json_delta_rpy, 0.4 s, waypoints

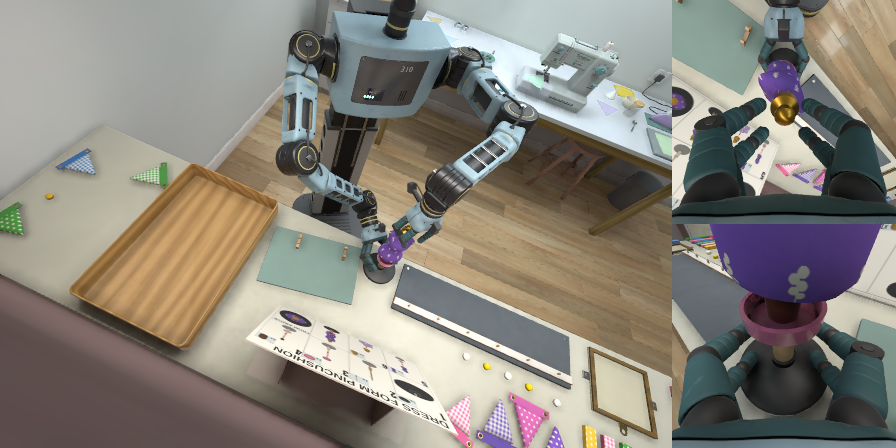R 513 11 41, 92 21 -34, 22 -98 0, 59, tips 19 -38 131, 19 38 131, -19 37 131, -19 -38 131. L 529 15 270, 0 0 -100, -22 98 0, 36, tips 18 26 131, 19 -26 131, -19 -25 131, -19 25 131. Base. Camera 865 -350 937, -49 21 -85, 14 98 16

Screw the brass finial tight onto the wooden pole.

{"right": {"position": {"x": 0.3, "y": -1.3, "z": -8.7}, "rotation": {"roll": -0.3, "pitch": 0.7, "yaw": 0.0}, "thumb": {"thumb_x": 0.0, "thumb_y": -0.1, "thumb_z": 0.0}, "index": {"index_x": 0.0, "index_y": 0.3, "index_z": 0.0}, "middle": {"middle_x": 0.0, "middle_y": -4.1, "middle_z": -0.6}, "ring": {"ring_x": 0.0, "ring_y": 4.4, "ring_z": 0.0}}, "left": {"position": {"x": 1.2, "y": 2.6, "z": -0.7}, "rotation": {"roll": 0.0, "pitch": 0.0, "yaw": 9.8}, "thumb": {"thumb_x": 0.0, "thumb_y": 0.0, "thumb_z": 0.1}, "index": {"index_x": 0.0, "index_y": 0.2, "index_z": 0.1}, "middle": {"middle_x": 0.0, "middle_y": 0.3, "middle_z": 0.1}, "ring": {"ring_x": 0.0, "ring_y": -0.6, "ring_z": 0.1}}, "base": {"forward": -0.1, "left": -0.1, "turn_left": 0.0}}
